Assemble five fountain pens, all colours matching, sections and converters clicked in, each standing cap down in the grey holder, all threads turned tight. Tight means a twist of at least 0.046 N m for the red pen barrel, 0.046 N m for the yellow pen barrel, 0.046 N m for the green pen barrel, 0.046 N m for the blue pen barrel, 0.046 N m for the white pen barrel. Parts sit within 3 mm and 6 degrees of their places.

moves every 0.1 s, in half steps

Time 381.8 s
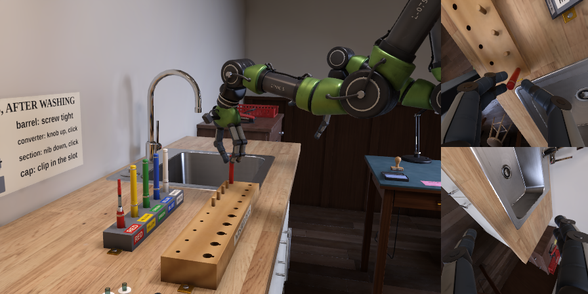C512 R578542586444570545446428544126t500425646i512574647m488574647e666517519 L510562512512598484438520575022t500520646i512480647m488481647e581512454

hold
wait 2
L502498497t500495500i500504500m500505500
Li500505500
Lt500494500i500505500m500506500
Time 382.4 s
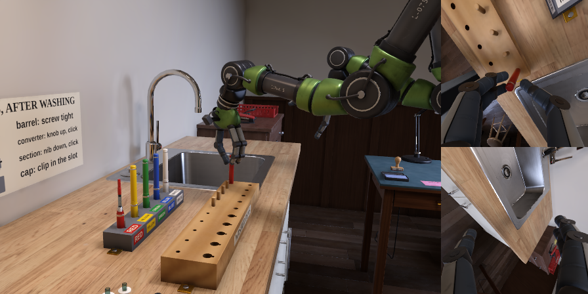C512 R578542586444570545446428544126t500425646i512574647m488574647e666517519 L510563512512598484438520576016t500517646i512483647m488484647e582512454

Lt500494500i500505500m500506500
Lt500494500i500505500m500506500
Lt500494500i500505500m500506500
L504492498t500494500i500505500m500506500
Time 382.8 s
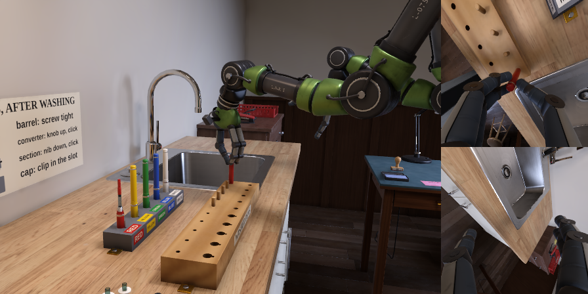C512 R578542586444570545446428544126t500425646i512574647m488574647e666517519 L510563512512598484438520576005t500511646i512488647m488489647e582512454

L504482498t500498499i500502499m500502499
L502468497t500495497i500504498m500504497
L499456494t500493495i500505497m500506496
L489450484500496500500t500493496m500506497
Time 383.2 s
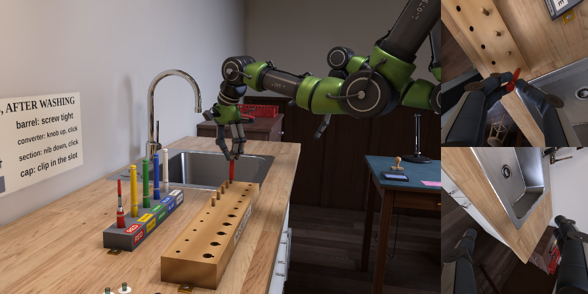C512 R578542586444570545446428544126t500425646i512574647m488574647e666517519 L510559512512598484438520576003t500510645i512489647m488490646e582512454

L475452468502494501500t500493497i500505498m500506498
L453454443502488501500
L435454422502486501500
L421456404502480501500
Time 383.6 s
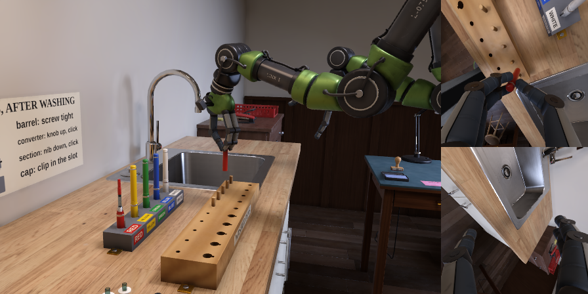C512 R578542586444570545446428544126t500425646i512574647m488574647e666517519 L504551505513598486434519572002t500509645i512489646m488491646e578511453

L414458395502478501500
L411462393501474503500
L412464391501472503500
L412466391501472503500
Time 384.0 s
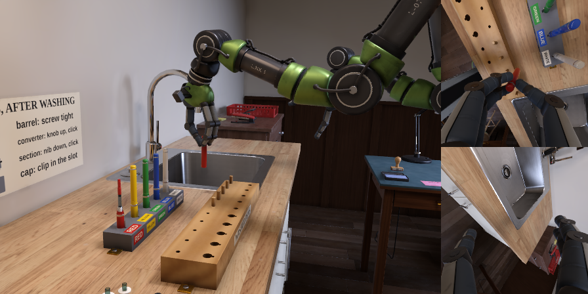C512 R578542586444570545446428544126t500425646i512574647m488574647e666517519 L490545488514598488424518563002t500509645i512489646m488491647e571509448

L410466390502470504500
L409468392502472504500
L409470392502470504500
L409472392502472504500
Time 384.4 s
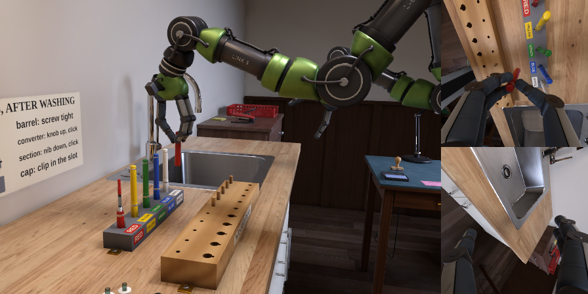C512 R578542586444570545446428544126t500425646i512574647m488574647e666517519 L475540471514599492415516550002t500509645i512489646m488491647e562505443

L412474391501474503500
L414478392500476504500
L418480397500478504500
L428486411501484503500
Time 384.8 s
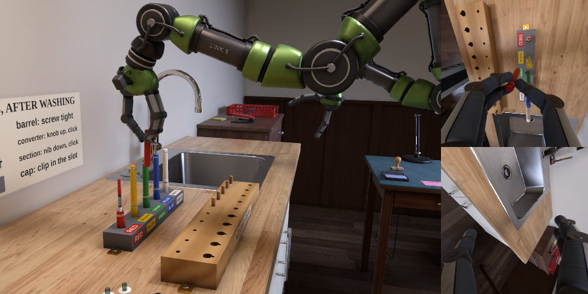C512 R578542585444570545446428544126t500425646i512574647m488574647e666517519 L460537453513599495408514537002t500509645i512489646m488491647e552498438

L441490428501488503500
L461496450
L475500468499496502500
L489500484
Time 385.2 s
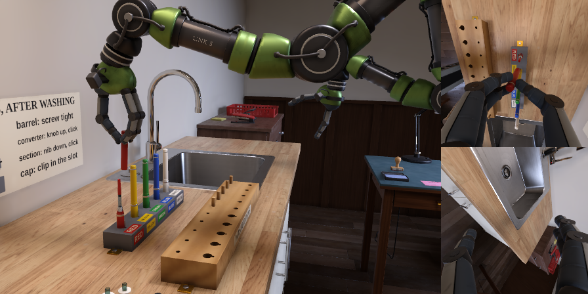C512 R578542585444570545446428544126t500425646i512574647m488574647e666517519 L451536443513599496406514532002t500509645i512489646m488491647e546493434

hold
hold
hold
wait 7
L501498494
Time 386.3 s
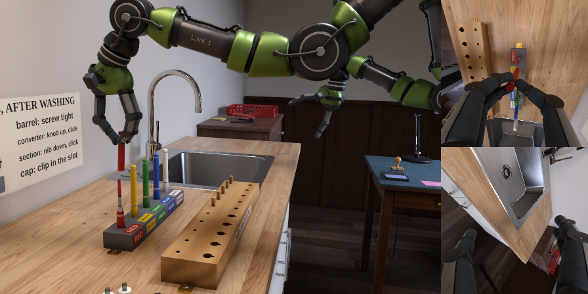C512 R578542585444570545446428544126t500425646i512574647m488574647e666517519 L451536442513599496406513532002t500509645i512489646m488491647e546493434

L497500489499500497500
L495506485498498492500
L495510485496500491500
L497514489498500492500
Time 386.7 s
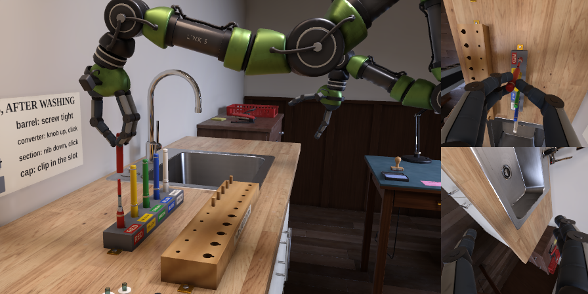C512 R578542585444570545446428544126t500425646i512574647m488574647e666517519 L450537440516599495406517531002t500509645i512489646m488491647e543490433

L500516493
L502516497
L503520499
L503528499
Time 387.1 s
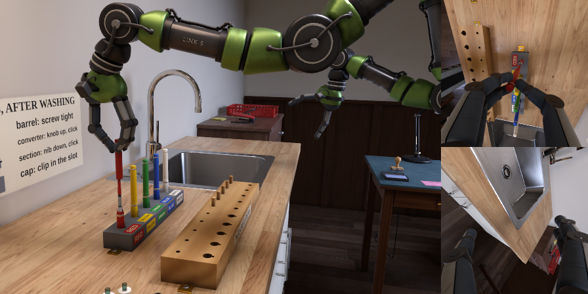C512 R578542585444570545446428544126t500425646i512574647m488574647e666517519 L450540439518598495407519531002t500509645i512489646m488491647e542489433

L503536499
L503542499
L502548501
L502548501
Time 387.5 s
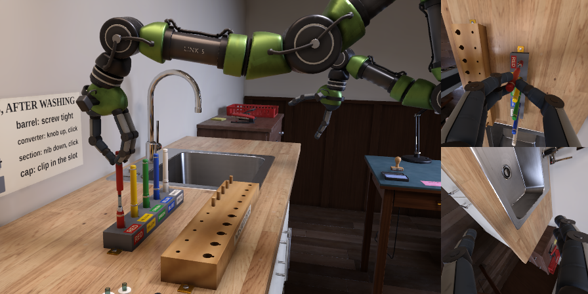C512 R578542585444570545446428544126t500425646i512574647m488574647e666517519 L450547439518598495407519531002t500509645i512489646m488491647e543489433

L502544501t500494498
L504534500499510502500
L504524500499522502500
L505516503499542502500
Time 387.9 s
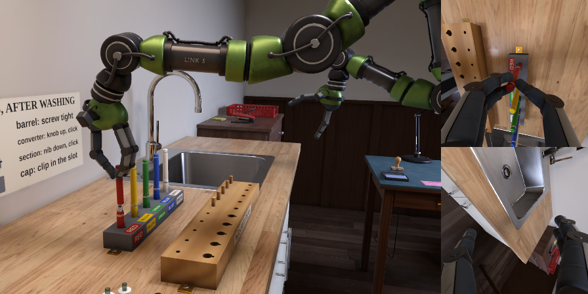C512 R578542585444570545446428544126t500425646i512574647m488574647e666517519 L450553439518598493408519535002t500510645i512489646m488491646e543489433

L505508503502560501500
L504504505502576501500
L505502503502586501500
L505504503500586500500
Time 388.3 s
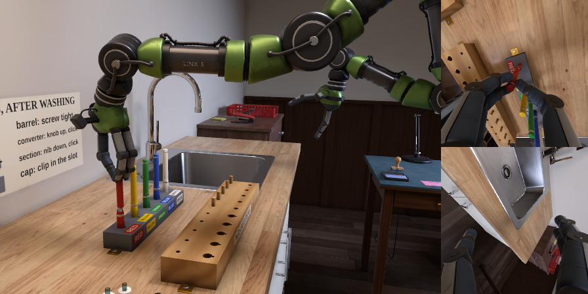C512 R578542585444570545446428544126t500425646i512574647m488574647e666517519 L450555440514598488428518567002t500509645i512489646m488491646e541488432

L507506504500584500500
L507508504500572500500
L505506503500560500500
L504504500500538500500
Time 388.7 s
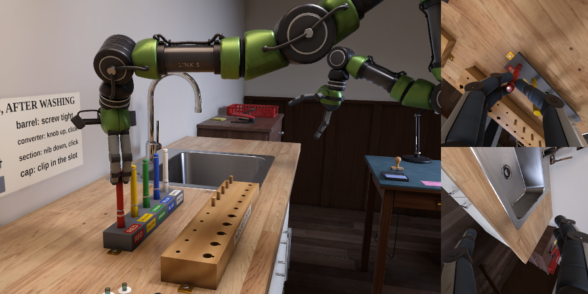C512 R578542585444570545446428544126t500425646i512574647m488574647e666517519 L450556440507598483462519591002t500509645i512489646m488491647e539485431

hold
hold
hold
hold
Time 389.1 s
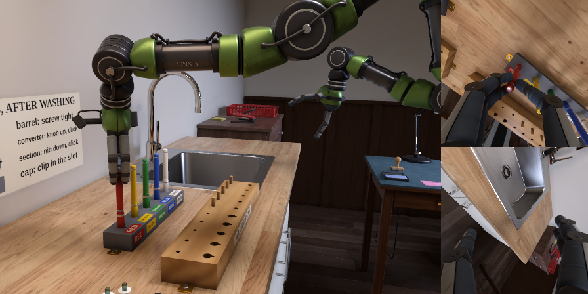C512 R578542585444570545446428544126t500425646i512574647m488574647e666517519 L450556440506598482471518594002t500509645i512489646m488491646e538484431

L506502499504528500500t500491496i500508497m500509496
L508500498508560503500t500490496i500509497m500510496
L510500495510600504500
L510500495507628507500t500490496
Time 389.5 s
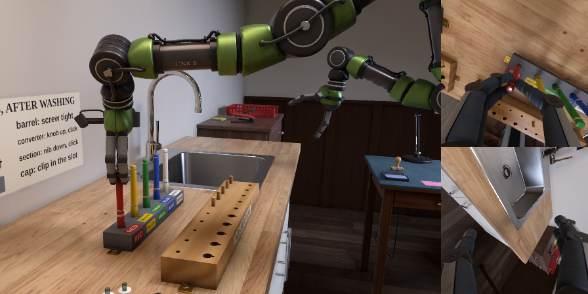C512 R578542586444570545446428544126t500425646i512574647m488574647e666517519 L451556440500599484496516599001t500509645i512490646m488492646e536482430

L512500496500644507500
L513500498491652511500
L513502498485654509500
L511502497482654510500
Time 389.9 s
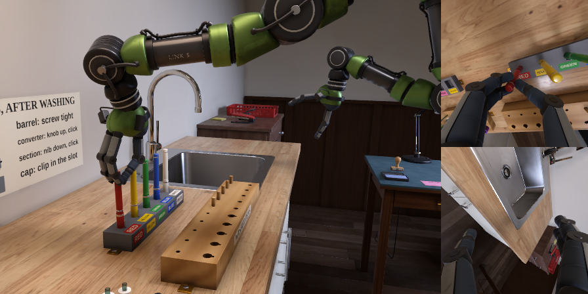C512 R578542585444570545446428544126t500425646i512574647m488574647e666517519 L451556440483598489569520570001t500508645i512490646m488492646e533476431

L510500495485654509500t500489495
L510500492490654508500
L506500490495654504500
L505500489496654502500
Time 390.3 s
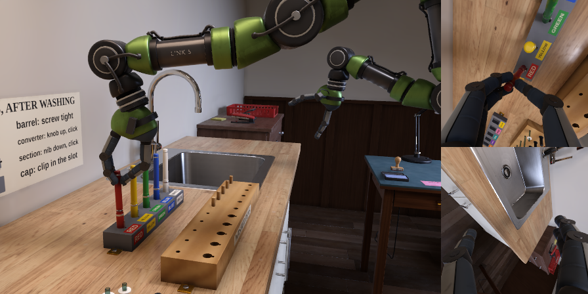C512 R578542586444570545446428544126t500425646i512574647m488574647e666517519 L452556439473596503596527492000t500508644i512489647m488491646e534478434

L501500491497656501500
L500500493497656501500
L497500493497656501500
L496500495497654501500
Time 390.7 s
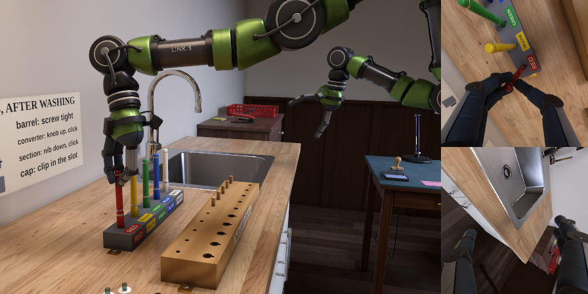C512 R578542585444570545446428544126t500425646i512574647m488574647e666517519 L451556438484596523556528422000t500508644i512489647m488491646e535479434

L497500498497654501500
L496498500497654501500
L497498501499654502500
L496498502499654502500
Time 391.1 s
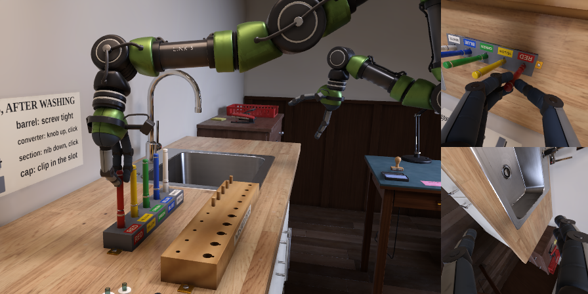C512 R578542585444570545446428544126t500425646i512574647m488574647e666517519 L451556438507596526476527407000t500508644i512489647m488491646e536481434

L495500504499654502500
L497500505499652502500
L497498505499636502500
L500498504499612502500
